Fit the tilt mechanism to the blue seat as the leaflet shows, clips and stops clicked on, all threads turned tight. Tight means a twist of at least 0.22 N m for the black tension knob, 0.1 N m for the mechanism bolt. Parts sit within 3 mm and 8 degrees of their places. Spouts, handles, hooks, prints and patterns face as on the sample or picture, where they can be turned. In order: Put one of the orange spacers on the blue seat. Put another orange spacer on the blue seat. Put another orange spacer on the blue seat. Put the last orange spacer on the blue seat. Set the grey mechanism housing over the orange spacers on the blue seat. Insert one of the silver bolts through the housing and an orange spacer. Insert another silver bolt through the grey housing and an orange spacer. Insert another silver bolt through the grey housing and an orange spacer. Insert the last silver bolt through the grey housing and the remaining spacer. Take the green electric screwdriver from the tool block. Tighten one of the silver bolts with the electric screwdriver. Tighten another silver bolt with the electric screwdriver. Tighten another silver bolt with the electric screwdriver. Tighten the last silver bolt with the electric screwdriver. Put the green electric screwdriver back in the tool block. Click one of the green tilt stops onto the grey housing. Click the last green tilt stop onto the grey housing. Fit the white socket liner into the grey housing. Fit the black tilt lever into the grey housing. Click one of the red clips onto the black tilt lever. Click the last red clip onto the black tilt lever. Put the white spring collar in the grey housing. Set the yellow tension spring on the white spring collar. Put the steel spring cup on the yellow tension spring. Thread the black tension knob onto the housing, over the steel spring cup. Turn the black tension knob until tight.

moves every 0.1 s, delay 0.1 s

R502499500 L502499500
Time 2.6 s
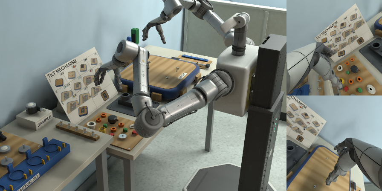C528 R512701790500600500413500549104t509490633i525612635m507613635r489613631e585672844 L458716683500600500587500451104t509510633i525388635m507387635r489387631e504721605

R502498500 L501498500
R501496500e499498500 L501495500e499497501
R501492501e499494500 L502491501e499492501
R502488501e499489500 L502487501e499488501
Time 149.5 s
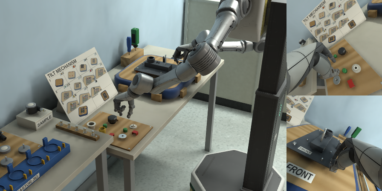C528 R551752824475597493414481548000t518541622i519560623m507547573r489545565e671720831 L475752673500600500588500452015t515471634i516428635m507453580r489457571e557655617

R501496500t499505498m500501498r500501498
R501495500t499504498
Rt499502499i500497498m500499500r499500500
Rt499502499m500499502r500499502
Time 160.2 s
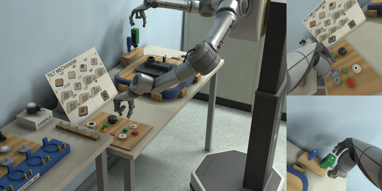C528 R488714895500600501412500548060t513514634i526591636m506588635r489544571e597677868 L474752673500600500588500452015t515471634i516428635m507453580r489457571e558655617

Rt500503500i500496500
Rt500501500i500499500m500499500
Rt500506500i500497500m500498500r500500498
Rt500501500m500499500r501500500
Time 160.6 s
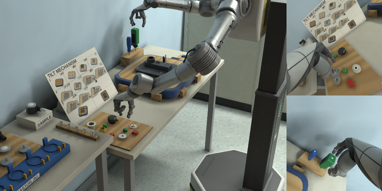C528 R488714895500600501412500548054t513516634i526587636m506586635r489544571e597677868 L474752673500600500588500452015t515471634i516428635m507453580r489457571e558655617

Rt500502500m500498500
R501499501t500499500i500499500m501500500r500500501
R498500503t500499500
R493502505m500501500
R490506507500499500500
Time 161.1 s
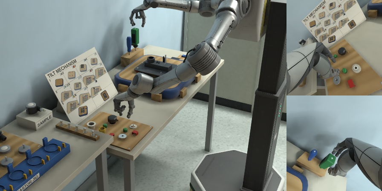C528 R487714895500600501412500548051t513518634i525585636m507584635r489544571e596676868 L475751673500600500588500452015t515471634i516428635m507453580r489457571e558655617

R488510509500498500500
R492518507
R497526502
R502530500
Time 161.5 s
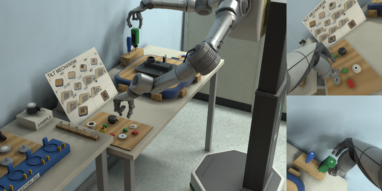C528 R482719898500600500411500546052t513517634i525585636m507585635r489544571e591673865 L474752673500600500588500452015t515471634i516428635m507453580r489457571e558655617

R503529500
R502522500
R502515500
R502507500
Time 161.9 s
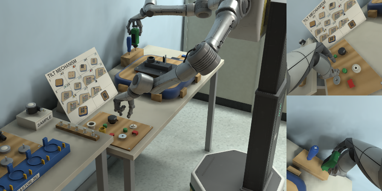C528 R482731898500600500411500546052t513517634i525585636m507585635r489544571e590676862 L475751673500600500588500452015t515471634i516428635m507453580r489457571e558655617

hold
hold
Rt500501500i500499500m500499500
Rt501504500i500495500m500495500
Rt501505500i500495500
